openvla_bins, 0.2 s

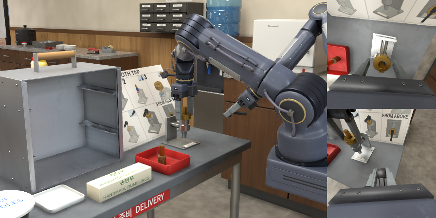R 253 16 1508, -70 61 37, 30 -23 93, 23. L 78 20 1444, 1 97 24, 60 -19 78, 66. Base. Camera 486, 0 -97 -24

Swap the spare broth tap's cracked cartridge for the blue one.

128 128 128 128 128 128 0 127 116 125 128 128 128 154 128 128 128
